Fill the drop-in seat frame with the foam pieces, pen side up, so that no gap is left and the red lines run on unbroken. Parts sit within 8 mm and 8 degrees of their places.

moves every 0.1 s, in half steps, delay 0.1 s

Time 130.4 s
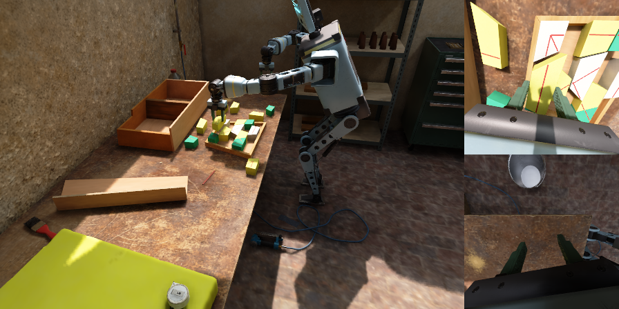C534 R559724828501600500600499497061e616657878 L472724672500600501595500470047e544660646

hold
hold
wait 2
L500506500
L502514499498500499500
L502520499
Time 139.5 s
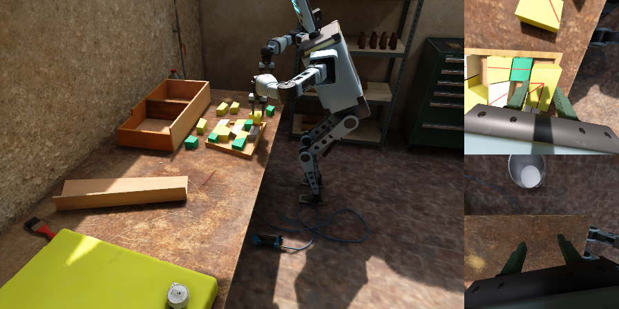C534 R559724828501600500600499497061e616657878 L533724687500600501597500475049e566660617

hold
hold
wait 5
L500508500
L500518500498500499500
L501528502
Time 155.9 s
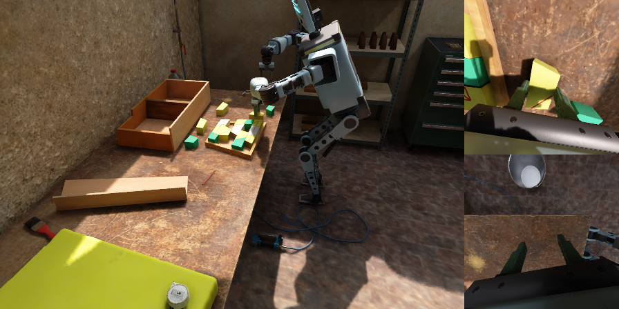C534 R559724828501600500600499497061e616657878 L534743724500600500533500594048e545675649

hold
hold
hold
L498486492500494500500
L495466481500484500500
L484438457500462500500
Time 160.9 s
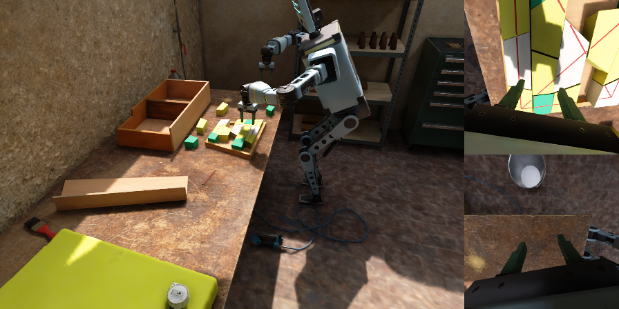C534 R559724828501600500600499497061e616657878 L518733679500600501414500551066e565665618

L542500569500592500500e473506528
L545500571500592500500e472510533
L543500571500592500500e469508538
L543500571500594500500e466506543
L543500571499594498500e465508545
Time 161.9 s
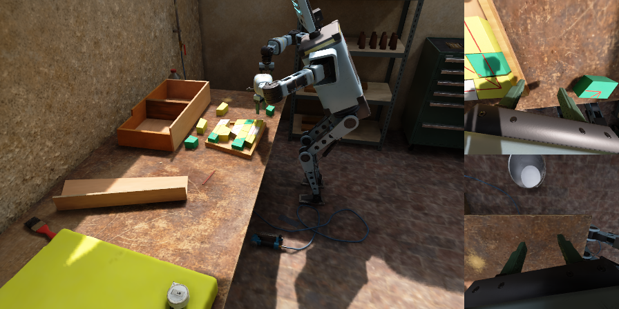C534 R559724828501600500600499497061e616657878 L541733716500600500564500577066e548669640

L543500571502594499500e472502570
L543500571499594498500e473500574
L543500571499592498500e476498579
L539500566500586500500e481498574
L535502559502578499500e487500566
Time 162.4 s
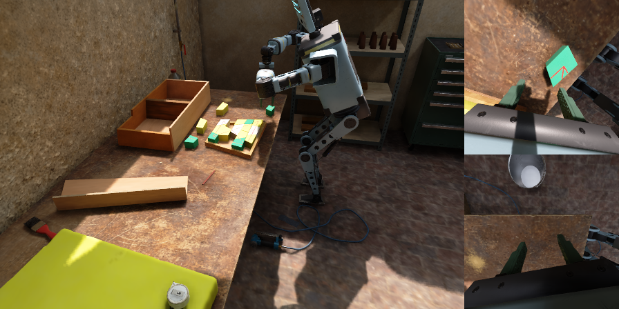C534 R559724828501600500600499497061e616657878 L553733735500600499600500501066e541669660

L525508539500554500500e492502546
L514512521500530500500
L505510509
hold
L500500500500500500500
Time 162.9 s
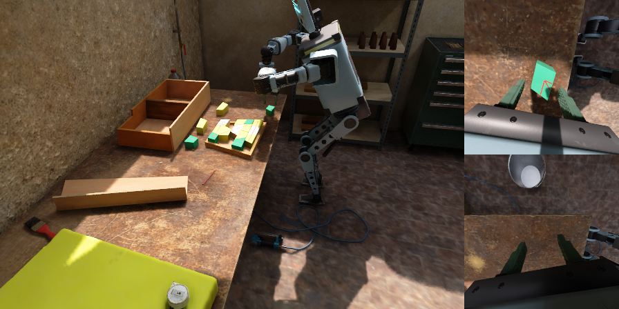C534 R559724828501600500600499497061e616657878 L558735745500600500591500459066e539669671

hold
L499502498
L501512498
L503522497502500499500
L502528499
L500528500
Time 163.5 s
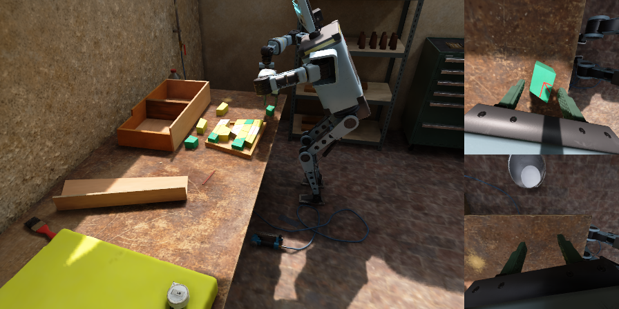C534 R559724828501600500600499497061e616657878 L559738744500600500591500459066e539671671

L500524500
L500516500
L500510500
hold
hold
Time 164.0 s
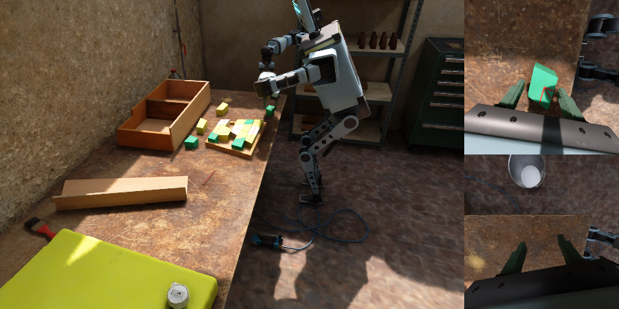C534 R559724828501600500600499497061e616657878 L559743744500600500591500459066e540674671

L500500500500502500476
hold
hold
hold
hold
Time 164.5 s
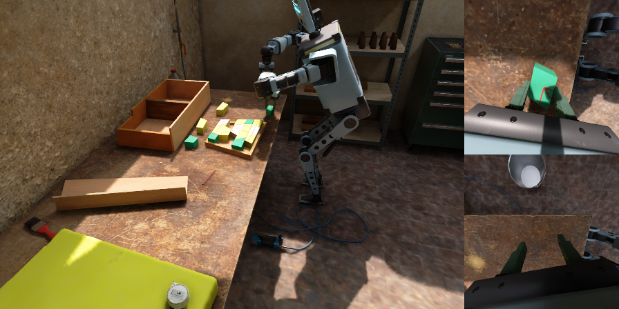C534 R559724828501600500600499497061e616657878 L559743744500600500591500458045e540674671

hold
hold
L498486492500492500500
L492466479500482500500
L482438449500460500500
L471420419500438500500e510452408
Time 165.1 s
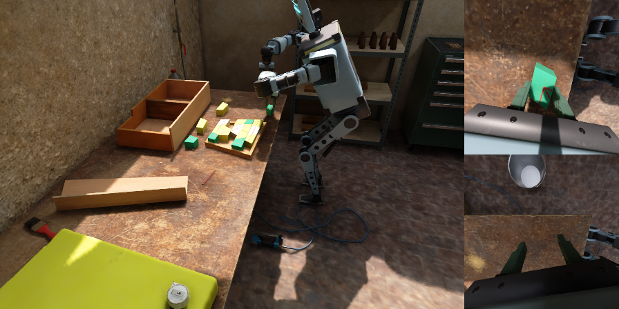C534 R559724828501600500600499497061e616657878 L558739743500600501593500464042e540673668

L463428398499422498500e525454387
L461450390499414498500e540466381
L460476387500412500500e553478384
L460494385498410501500
L460500385498410501500
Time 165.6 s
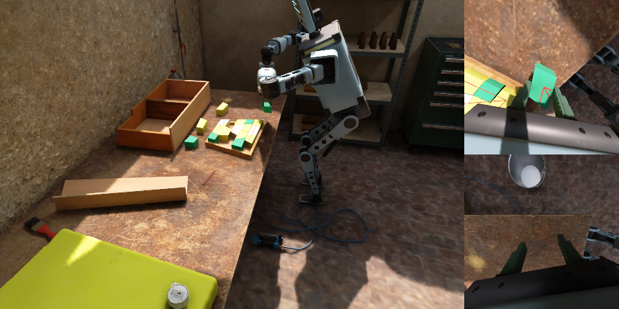C534 R559724828501600500600499497061e616657878 L550724720500600501597500525042e548663639

L460502387500412500500
L458500387500412500500
L458500387500410500500
L460500387498410501500
L460500387498412501500
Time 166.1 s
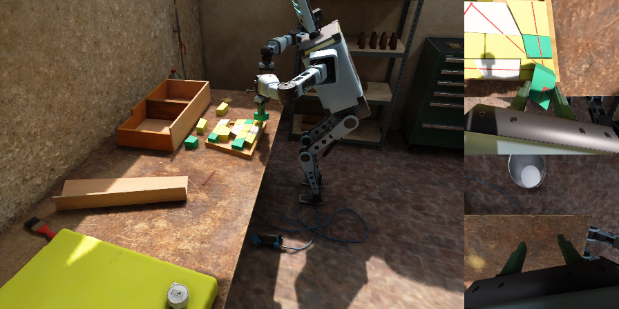C534 R559724828501600500600499497061e616657878 L539724689500600501547500588042e568660615

L460500387500412500500
L458500387500412500500
L460500387500412500500
L461502388498412501500
L458500387498412501500
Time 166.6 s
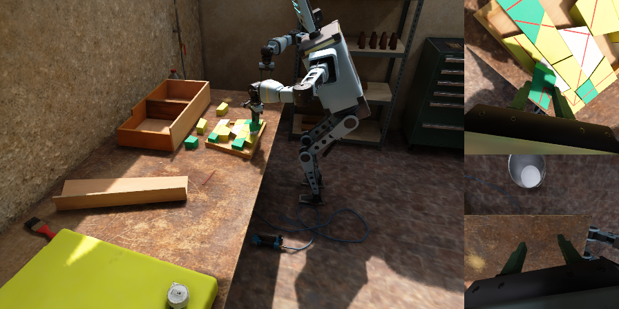C534 R559724828501600500600499497061e616657878 L528724658500600500466500594042e584657605

L461500388500412500500
L462500394500418500500
L466500408498428501500
L478500437498452501500
L489500468498474501500
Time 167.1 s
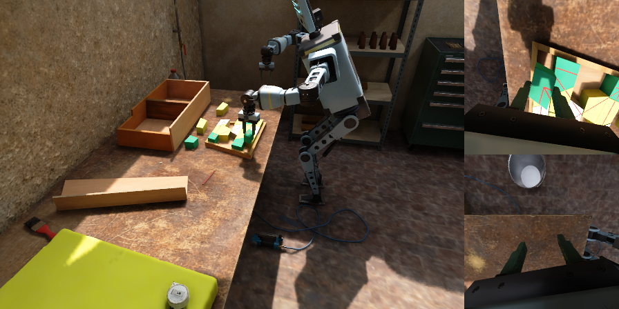C534 R559724828501600500600499497061e616657878 L516724627500600501406500535042e588655602

L495500489
hold
L500500500500500500500
hold
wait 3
L496508501501502502500
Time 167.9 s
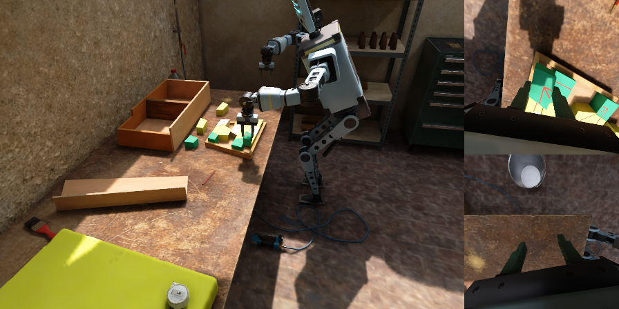C534 R559724828501600500600499497061e616657878 L515724622500600500403500523042e588655603

L494518502
L496526501500502500500
L499530502
L498530507
L497526511500502500500
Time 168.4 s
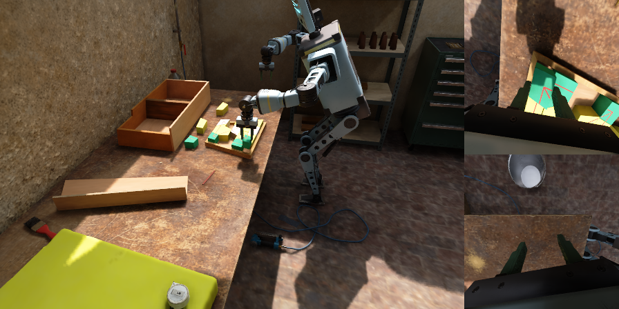C534 R559724828501600500600499497061e616657878 L514729623500600500403500525042e587657603

L496524509
L499522502
L500520500
L500516500
L499514498500502500500
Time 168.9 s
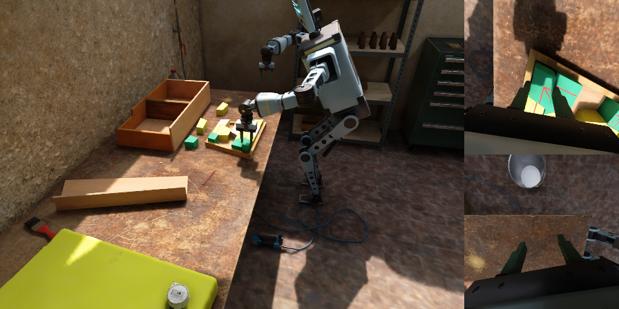C534 R559724828501600500600499497061e616657878 L513736624500600500403500526042e585658604

L501512496500506500500
L501510496
L499508498500502500510
hold
hold
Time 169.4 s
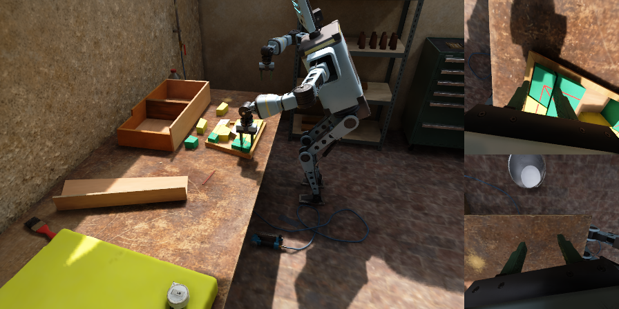C534 R559724828501600500600499497061e616657878 L513739624500600500404500528052e584659604

L500502500
hold
hold
L500484500
L501470502
L498466515
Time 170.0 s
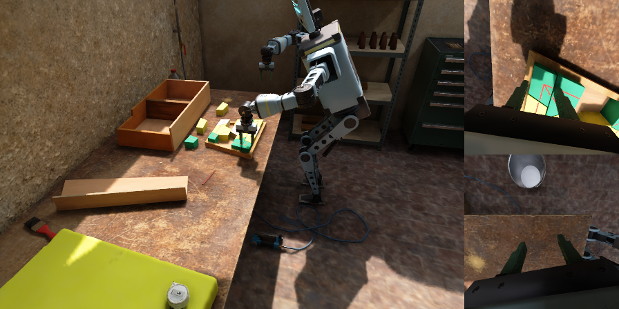C534 R559724828501600500600499497061e616657878 L513737624500600500404500528052e584659604

L499474534500498500517
L495486566
L493496593500498500500
L490500615500498500500
L491500623e445516534
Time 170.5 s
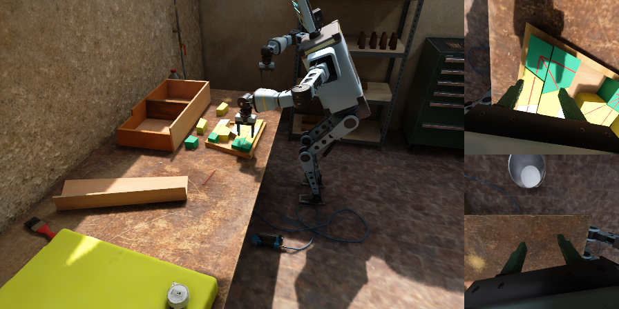C534 R559724828501600500600499497061e616657878 L513732637500600500404499527069e581659606

L490500627500498500500e442516539
L491500625500496500500e440520546
L491502625e438518553
L491500625502498499500
L492500627500496500500
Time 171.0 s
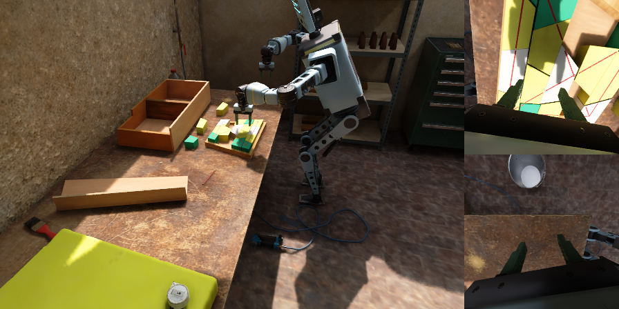C534 R559724828501600500600499497061e616657878 L510732670500600500403500525069e565664618

L491500625500496500500
L492500627
L491500625501498502500e446512588
L491500625501496502500e449506593
L489498625
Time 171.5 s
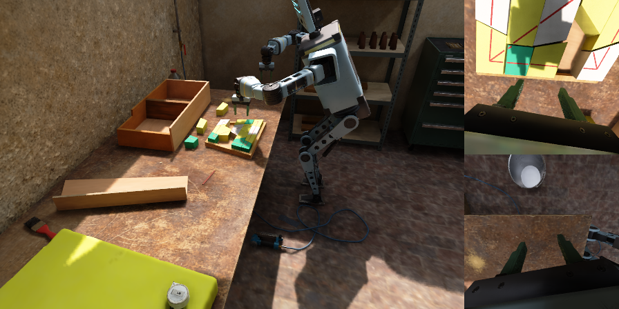C534 R559724828501600500600499497061e616657878 L508732707500600500402500522069e549670639

L491500625502498499500
L491498623502498499500
L494500612500498500500
L493500595501498502500e485498589
L495508564501498502500
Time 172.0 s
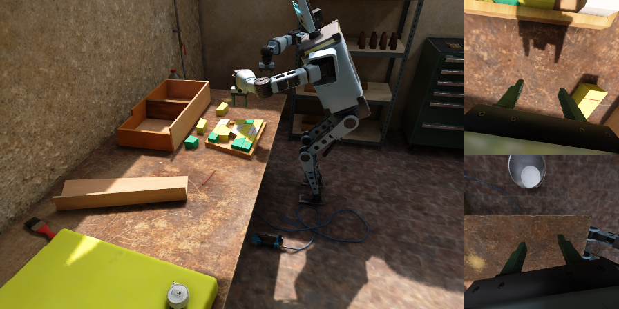C534 R559724828501600500600499497061e616657878 L506732739501600500402501520069e540673667

L498512532
L500512508
L499504502
hold
hold
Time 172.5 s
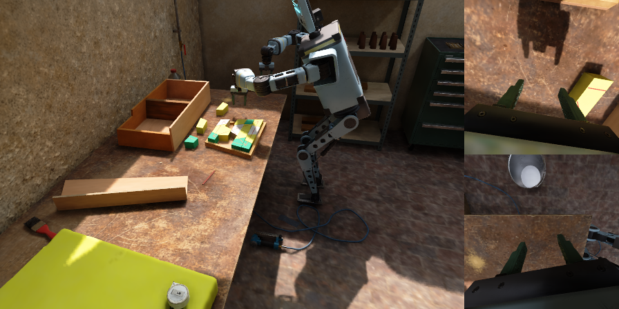C534 R559724828501600500600499497061e616657878 L505734746500600500402500519069e539673676

hold
B506504495
B516512485
B526520475
B534525468
B539528465
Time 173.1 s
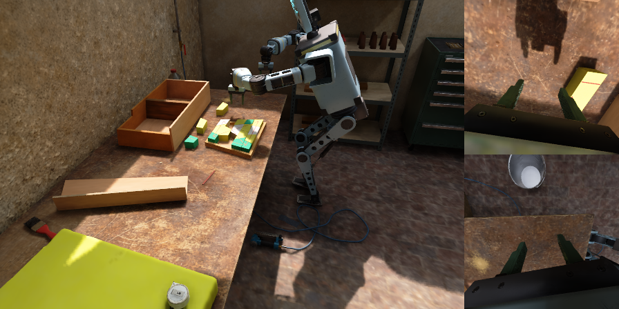C534 R556724829500600500600500493061e615657876 L499734749500600501403499523069e530673678

B539529463
B536527466
B530522472
B521515481
B509507490
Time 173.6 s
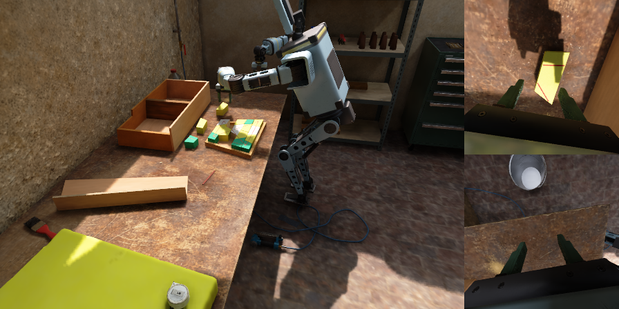C534 R546724831501600500598499481061e610657871 L480734758500600501406500534069e501673685

hold
hold
hold
hold
hold
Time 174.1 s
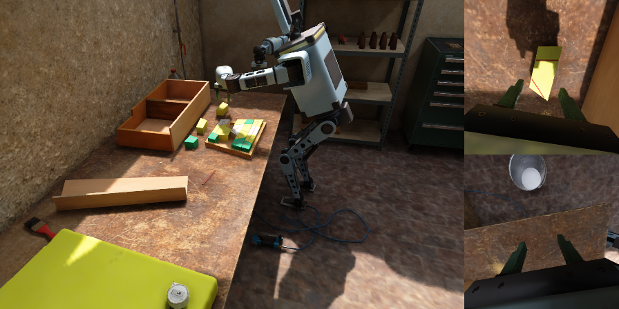C534 R545724832501600500598499479061e610657871 L477734761500600501407500536069e498673687

hold
hold
L494512487
L489524474
L489530474
